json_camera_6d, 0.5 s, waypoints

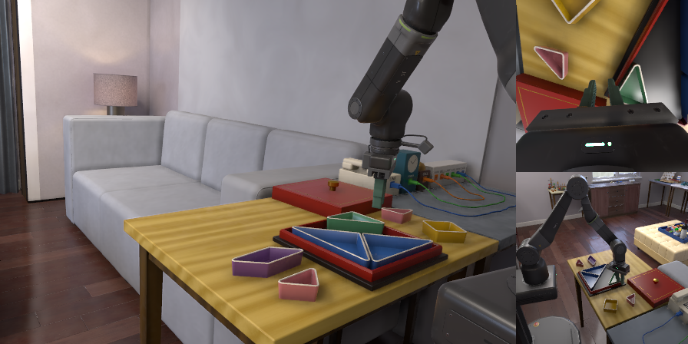R 287 68 954, -2 95 30, -43 26 -86, 22. Base. Camera 1114, 6 -98 -20
{"arm": {"position": [0.287, 0.068, 0.954], "rotation": [0.901, 0.149, -0.407, -0.433, 0.257, -0.864], "gripper": 0.022}, "base": [0.000, 0.000, 0.000]}

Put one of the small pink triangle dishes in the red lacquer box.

{"arm": {"position": [0.352, 0.074, 1.019], "rotation": [0.725, 0.184, -0.663, -0.689, 0.202, -0.696], "gripper": 0.022}, "base": [0.000, 0.000, 0.000]}
